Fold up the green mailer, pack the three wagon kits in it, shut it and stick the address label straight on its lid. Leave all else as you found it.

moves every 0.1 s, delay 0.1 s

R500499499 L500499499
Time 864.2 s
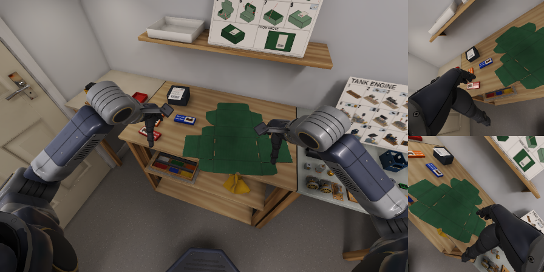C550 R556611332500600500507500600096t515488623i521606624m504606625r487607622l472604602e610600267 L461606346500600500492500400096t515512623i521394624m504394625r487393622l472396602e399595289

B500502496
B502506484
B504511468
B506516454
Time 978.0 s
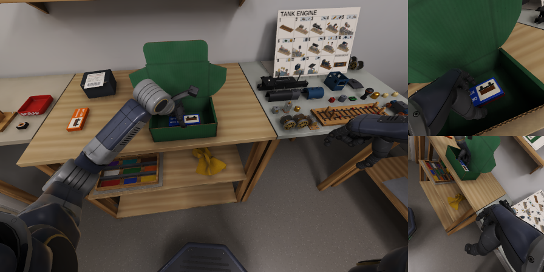C550 R589587308500600500442500581044t515506624i515587625m506543574r490540566l479539560e622590237 L483614366525597502511499401044t515494624i515413625m506457572r490460562l478460557e416602298

L496459496501502501500r500500502
L490458494502504502500r500500502e493475512
L481468492503508503500r500500502l501500501
L470484491504512505500r500500502
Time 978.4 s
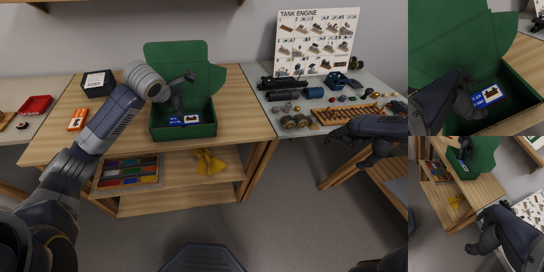C550 R589587308499600500442500581044t515506624i515587625m506543574r490540566l479539560e622590236 L481599365524597503508501400045t515494624i515413625m506456574r490460564l478460559e415594303

L464495491505514506500
L462499491505515507500l500501500
L462500491505515507500
L463499490505515507500e478505473
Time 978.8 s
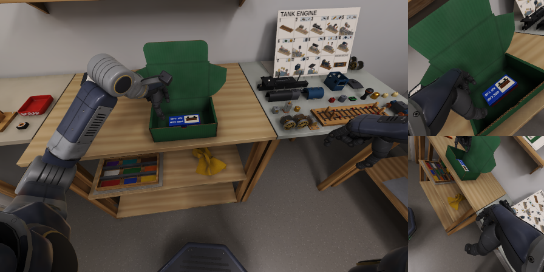C550 R589587308500600500442500581044t515506624i515587625m506543574r490540566l479539560e622590236 L467595362516599506488508401045t515494624i515413625m506456574r490460566l479460559e405595296

L463499490506515507500e479503472
L462499490506515507500
L462499492505515507500
L463499494505515507500
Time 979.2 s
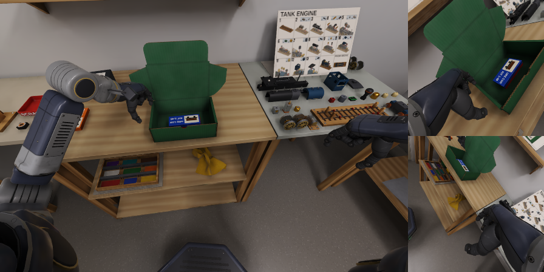C550 R589587308500600500442500581044t515506624i515587625m506543574r490540566l479539560e622590237 L450595358508599512465514407045t515494624i515413625m506456574r490460566l478461559e396597283

L465499498505515507500
L466497503505515507500
L467496509505516508500
L469496514506516508500
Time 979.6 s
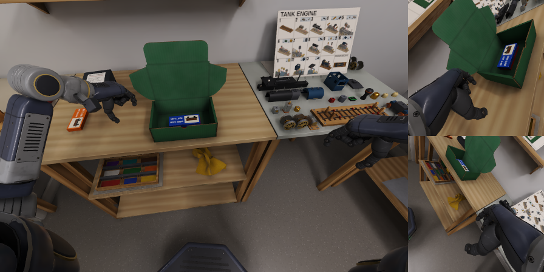C550 R589587308500600500442500581044t515506624i515587625m506543574r490540566l479539560e622590237 L434594358501598519444516419045t515494624i515413625m506456574r490460566l478461559e392598276

L470496518506515507500
L470495521505515507500e494483509
L470495522505515508500
L471495523506515508500
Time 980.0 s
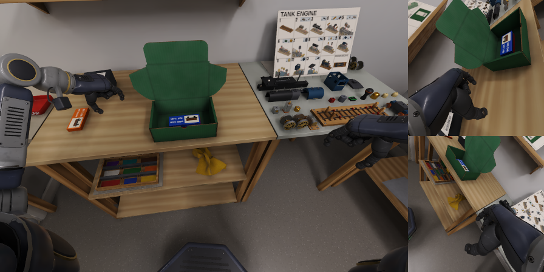C550 R589587308500600500442500581044t515506624i515587625m506543574r490540566l479539560e622590237 L421593367496596527425515436045t515494624i515413625m506456574r490460566l478461559e390592278

L478496517505511506500
L490498507503505503500
L498499500
L500499499500500500500
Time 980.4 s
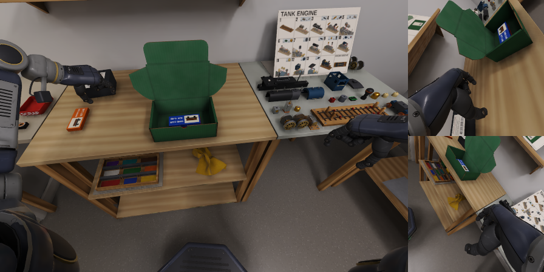C550 R590587308500600500442500581044t515506624i515587625m506543574r490540566l479539560e622590236 L412591374493594534415512449045t515494624i515413625m506456574r490460566l478461559e389586282

hold
hold
B503503502
B510511506
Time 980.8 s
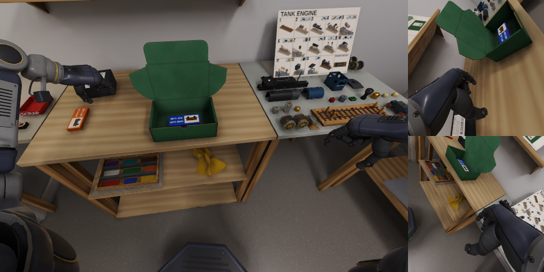C550 R590587308500600500442500581044t515506624i515587625m506543574r490540566l479539560e622590237 L411591374493594534415512449045t515494624i515413625m506456574r490460566l478461559e389586283

B517519510
B518521510
B512514506
hold
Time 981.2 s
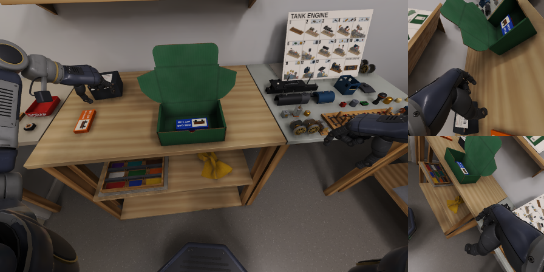C550 R589587308500600500442500581044t515506624i515587625m506543574r490540566l479539560e622590237 L411591375493594534415512449045t515494624i515413625m506456574r490460566l478461559e389586283

hold
hold
hold
hold
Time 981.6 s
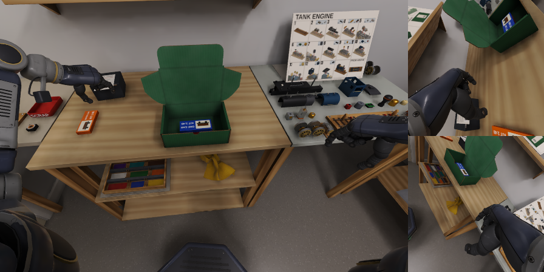C550 R590587308499600500442499581044t515506624i515587625m506543574r490540566l479539560e621590237 L411590374493594534414512450045t515494624i515413625m506456574r490460566l478461559e389587283

hold
hold
hold
hold
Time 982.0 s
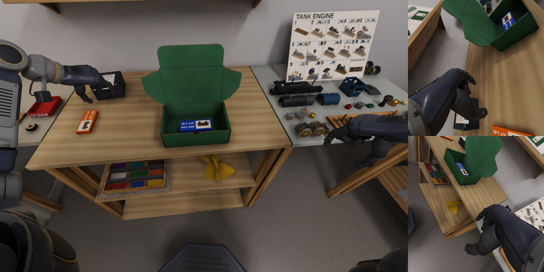C550 R590587308500600500442500581044t515506624i515587625m506543574r490540566l479539560e622590236 L412591374493594534415512449045t515494624i515413625m506456574r490460566l478461559e390586282

L488501497502506503500
L475504495504511505500
L469505494505513505500
L469505494505513506500
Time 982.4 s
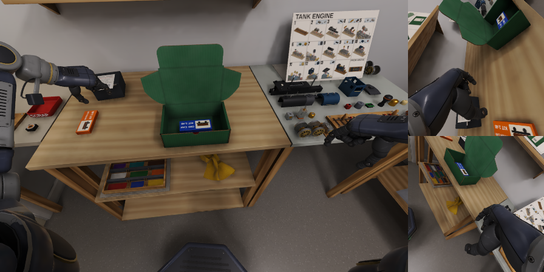C550 R589587308500600500442500581044t515506624i515587625m506543574r490540566l479539560e622590237 L406592374492593537410510457044t515494624i515413625m506456574r490460566l478461559e389586282

L470505494505513506500
L471506494505513506500
L473513495505512506500
L476521495504511506500
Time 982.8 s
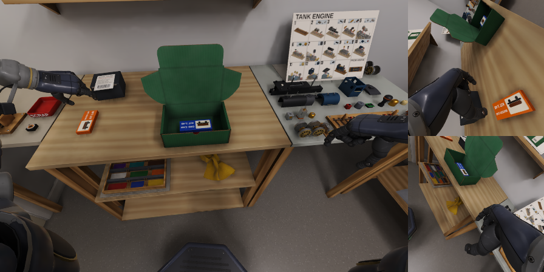C550 R590587308500600500442500581044t515506624i515587625m506543574r490540566l479539560e622590237 L393594372493589546403505476044t515494624i515413625m506456574r490460566l478461559e387584281

L485529496502507504500e500505496
L494531498
L499520499
hold
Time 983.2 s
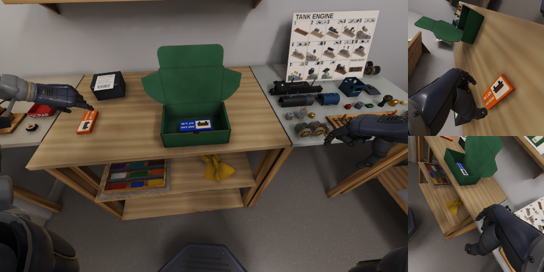C550 R590587308500600500442500581044t515506624i515587625m506543574r490540566l479539560e622590237 L386606371493587550401500487044t515494624i515413625m506456574r490460566l478461559e388586280

hold
L501499499
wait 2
L501499499
L502499499
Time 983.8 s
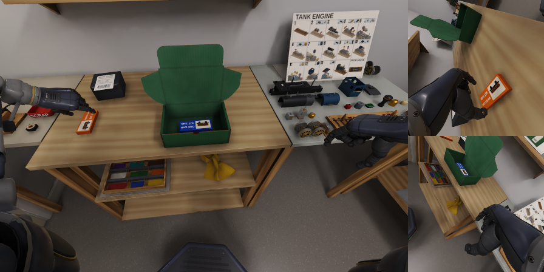C550 R590587308500600500442500581044t515506624i515587625m506543574r490540566l479539560e622590237 L386608371493587549401500487044t515494624i515413625m506456574r490460566l478461559e388587279

hold
hold
hold
L498513500
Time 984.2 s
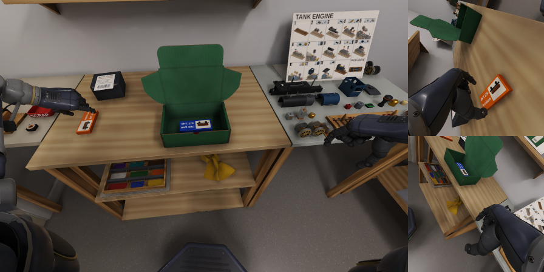C550 R590587308500600500442500581044t515506624i515587625m506543574r490540566l479539560e622590237 L387608371493587549401500487044t515494624i515413625m506456574r490460566l478461559e388587279

L497526501
L498527501
L499519500
L500510499
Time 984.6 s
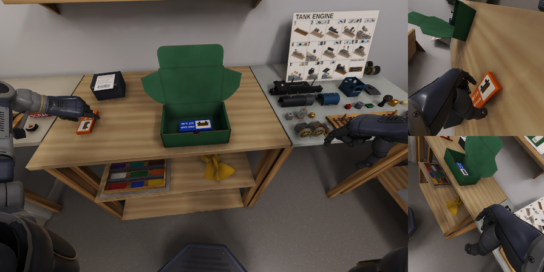C550 R590587308500600500442500581044t515506624i515587625m506543574r490540566l479539560e622590237 L386617372493587549401500487044t515494624i515413625m506456574r490460566l478461559e390591279

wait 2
Lt500499500
Lt500496500i500504500
Lt500495500i500505500
hold
Lt500496500i500505500
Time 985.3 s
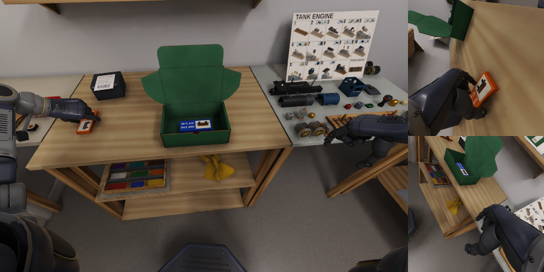C550 R590587308500600500442500581044t515506624i515587625m506543574r490540566l479539560e622590237 L386619372493587549401500487041t515492624i515415625m506456574r490460566l478461559e390592279

Lt500496500i500505500
Lt500496500i500505500
Lt500496500i500505500
Lt501496500i501505500
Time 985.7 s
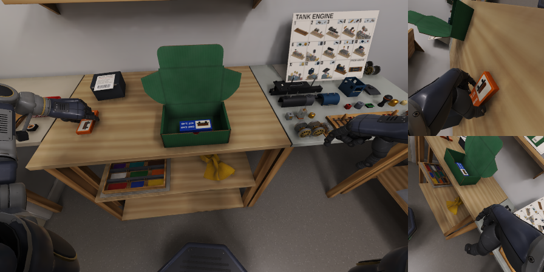C550 R590587308500600500442500581044t515506624i515587625m506543574r490540566l479539560e622590237 L386619372493587549401500487035t514488624i515420625m506456574r490460566l478461559e390592279

Lt501496500i501505500
Lt501501500i501505500
Lt500498500i500503500
Lt501493499i501507499m500500498r500499498l501499499
Lt500487498i501511498m500500497r500500497l501499497
Lt501488499m500500497
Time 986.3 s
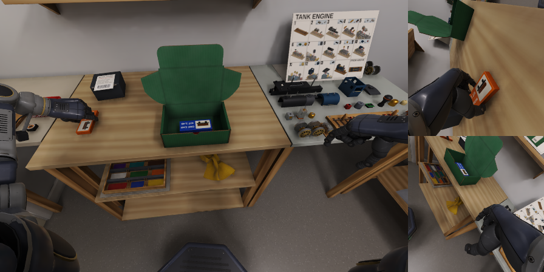C550 R589587308500600500442500581044t515506624i515587625m506543574r490540566l479539560e622590237 L386619372493587550401500487030t515485624i515424625m506456573r490460565l479461559e390592279

Lt500488499i501512498m500500497r500500497
Lt501488499m500500497r500500497l500500498
L500499499m500500497l500500498
L500493499m500500497r500500497l500499498
L500486499
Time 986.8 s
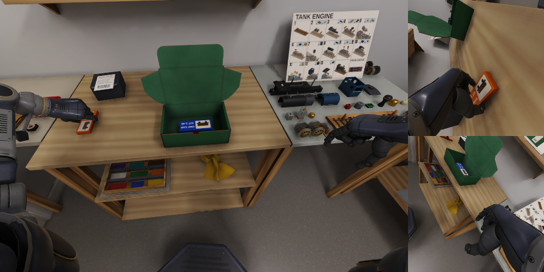C550 R590587308500600500442500581044t515506624i515587625m506543574r490540566l479539560e622590237 L386619372493587549401500487028t515484624i515424625m506456569r490460561l479460555e390592279

L500477499m500500497r500499497l500499498
L501473499e494486502
L501481499m500500497r500499498l500499498
hold
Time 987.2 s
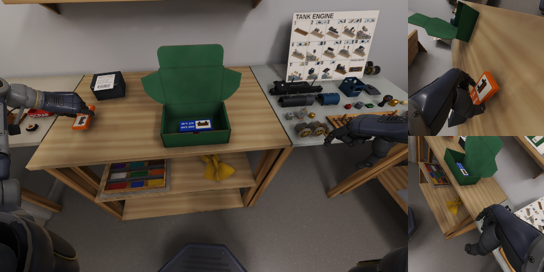C550 R590587308500600500442500581044t515506624i515587625m506543574r490540566l479539560e622590237 L386610372493587550401500487028t515484624i515424625m506456565r490459558l478459553e388588280

hold
Lt500489498m500499499r499499499l500500499
L501496498
L503478493500499500500
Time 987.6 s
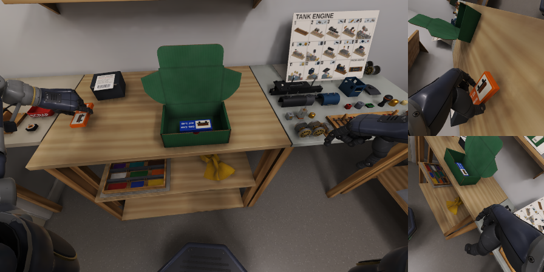C550 R590587308500600500442500581044t515506624i515587625m506543574r490540566l479539560e622590237 L386609372493587549401500487028t515484624i515425625m506456563r490459557l478458552e388587280

L507461488501497500500r500499499
L520463492501492500500
L533474501500486500500
L539485508499483500500e503507499
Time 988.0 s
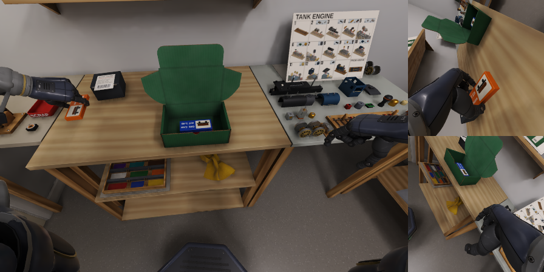C550 R590587308500600500442500581044t515506624i515587625m506543574r490540566l479539560e622590237 L392596369489586549402500478029t515484624i515425625m506455563r490458556l478458551e386586278

L540491511500482499500e504506502
L540494511500482499500e505505506
L537494510501483499500e505502509
L522495506501490500500e504500507
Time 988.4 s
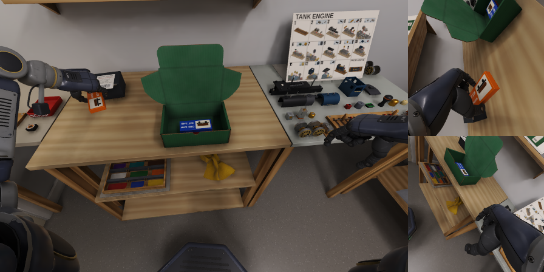C550 R589587308500600500442500581044t515506624i515587625m506543574r490540566l479539560e622590237 L408592373476587544412500453029t515484624i515425625m506455563r490457556l478458551e388588278

L508498501
L500500499500499499500
hold
hold
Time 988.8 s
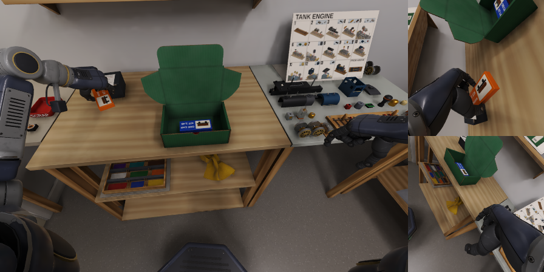C550 R590587308500600500442500581044t515506624i515587625m506543574r490540566l479539560e622590237 L412591374474587543415500447029t515484624i515425625m506455563r490457556l478458551e389589280

hold
hold
hold
L499500499
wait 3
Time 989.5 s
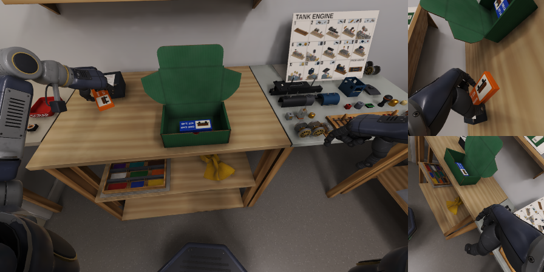C550 R590587308500600500442500581044t515506624i515587625m506543574r490540566l479539560e622590237 L412592375474587543415501447029t515484624i515425625m506455563r490457556l478458551e389589280

B497497498
B489490493
B481482488
B480481488
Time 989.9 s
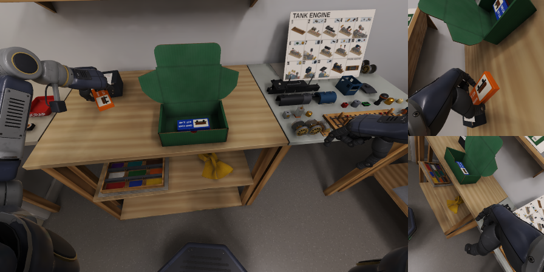C550 R590587308500600499442500581044t515506624i515587625m506543574r490540566l479539560e623590235 L412592374474587542415501447029t515484624i515425625m506455563r490457556l478458551e390589278

L503495496500500501500 B487487492
hold
hold
hold
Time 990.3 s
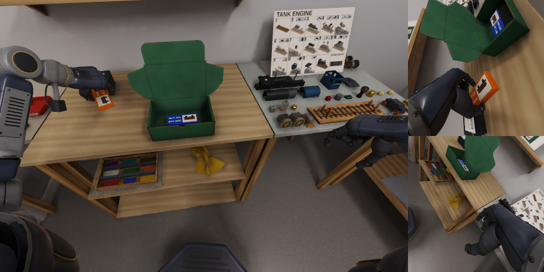C550 R589587309499600500442499581044t515506624i515587625m506543574r490540566l479539560e621590238 L411591375473586543415500447029t515484624i515425625m506455563r490457556l478458551e388589281

L500500499
hold
hold
hold
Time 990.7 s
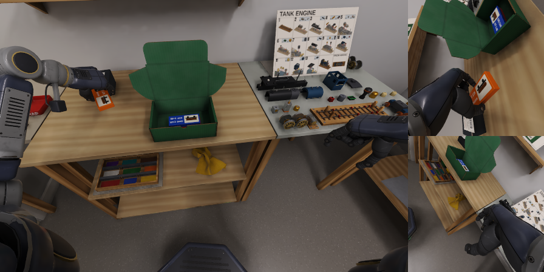C550 R589587308500600500442500581044t515506624i515587625m506543574r490540566l479539560e622590237 L412591374474587543415500447029t515484624i515425625m506455563r490457556l478458551e389589280

hold
hold
L502499497500499500500
L515501487500492500500
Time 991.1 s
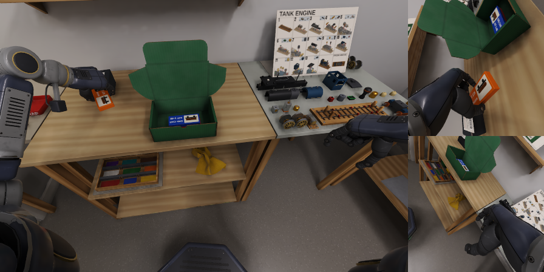C550 R590587308500600500442500581044t515506624i515587625m506543574r490540566l479539560e622590236 L412592374474587542415500447029t515484624i515425625m506455563r490457556l478458551e389589280

L528504477500486500500
L534504472500483500500
L535504473500482500500
L536504478500482500500
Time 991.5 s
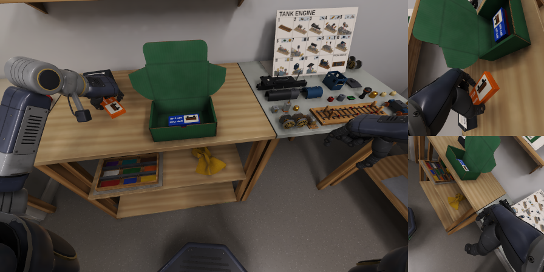C550 R589587308500600500442500581044t515506624i515587625m506543574r490540566l479539560e622590237 L423593365465587536428500431029t515484624i515425625m506455563r490457556l478458551e390593277

L537504483500482500500
L539503489500482500500e513493528
L540501496500482499500e518488537
L541500503500482499500e526486543
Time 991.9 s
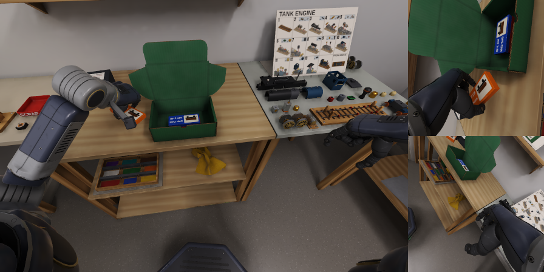C550 R589587308500600500442500581044t515506624i515587625m506543574r490540566l479539560e622590237 L439595358457586526449500414029t515484624i515425625m506455563r490457556l478458551e394594284

L543500507500482500500e535484546
L543499509500482500500e541483545
L543499509500482500500e547485541
L543499509500482500500e549486535
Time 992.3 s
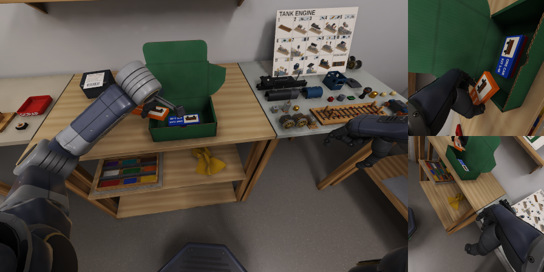C550 R589587308500600500442500581044t515506624i515587625m506543574r490540566l479539560e622590237 L458595361452587513474500403029t515484624i515425625m506455563r490457556l478458551e408587303

L543499510500482500500e550486529
L543501510500483500500e548477525
L541505510500484500500e542467521
L528519509501488500500e528483511
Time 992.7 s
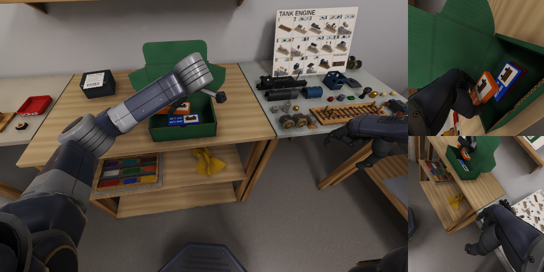C550 R589587308500600500442500581044t515506624i515587625m506543574r490540566l479539560e622590236 L477596364449586499501499400029t515484624i515425625m506455563r490457556l478458551e430580316

L514533507501493499500e515507501
L504534504e505516497
L500525501
L498513499
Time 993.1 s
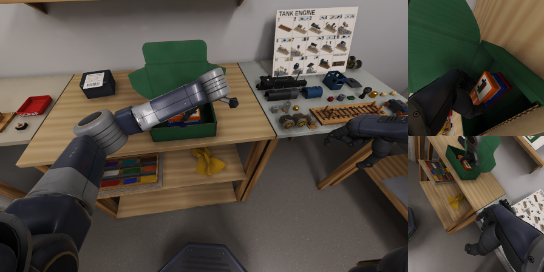C550 R589587308500600500442500581044t515506624i515587625m506543574r490540566l479539560e622590236 L483608367450586494511500401029t515484624i515425625m506455563r490457556l478458551e439578318

L499504499
hold
hold
R481499513499504504500 Lt500491499i502509499
R464498527497509508500 L499496499t500497500i501503500
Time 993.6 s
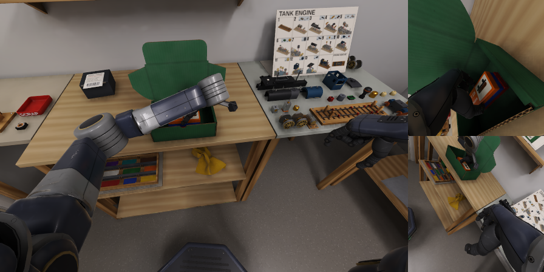C550 R589587308500600500442500581044t515506624i515587625m506543574r490540566l479539560e622590236 L483610367450587495510500401029t515484624i515425625m506455563r490457556l478458551e438580318

R457498532497510509500 L499479498t500501500i500499500
R457498532497511510500e498494533 L498461496500499498500t500502500i499498500
R458498531497511510500 L491460493502499492500t500503500i499497500
R459498531498511509500 L483470492503498486500t500504500i500496500
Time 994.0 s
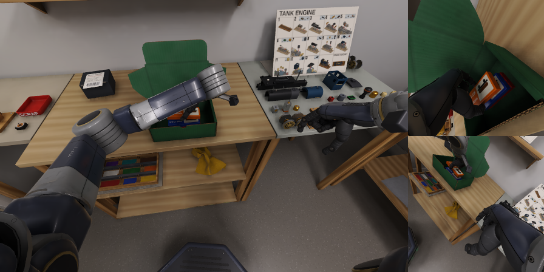C550 R572587321486599496454497589044t515506624i515587625m506543574r490540566l479539560e622588250 L483602366451587495511500401032t515486624i515423625m506455563r490457556l478458551e439576318

R457498531498510509500 L478482494503498483500t500509500i500491500m500501505r500500503l501502502
R457498531498510510500 L477490495503498482500t500507500m500500506r500501504l501502505e469512488
R458499531497511510500 L478493494504498482500m500500506r500502507l500501504e469515485
R459499531497511510500 L479493494504498482500m500500506r500501504l500501503
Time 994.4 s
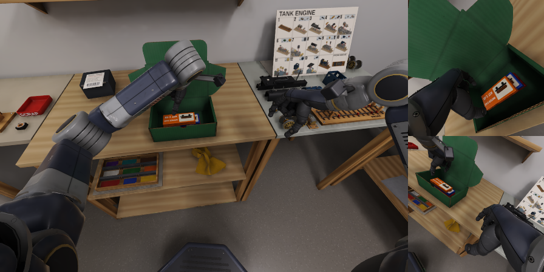C550 R554586336471596495469495595044t515506624i515587625m506543574r490540566l479539560e618586266 L475593364473596498514501401042t514493624i515415626m506456567r490458558l479460553e427578315

R459499531498511510500e482495532 L479493494503498481500m500501505r500499503l500500502
R459499531498511509500 L478493494503498481500m500501504r500500502
R459499531498511509500 L478494494504498482500r500500502l501500502
R458499531497510510500 L478495494504498482500m500500501
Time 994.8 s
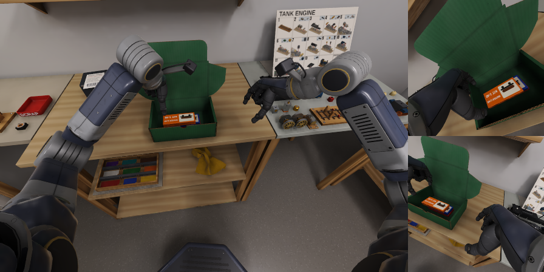C550 R536586350457590497485496599044t515506624i515587625m506543574r490540566l479539560e610584281 L467590362502600502517502401045t515494624i515413625m506456573r490458563l478461557e415587307

R459499530497510510500 L479494494503498482500r500500502l500500502
R462499528498510509500e474496525 L479494494503498482500l500500502
R477499517499507506500 L479495494503498482500r500501501
R493499505 L480495494504498482500r500501501
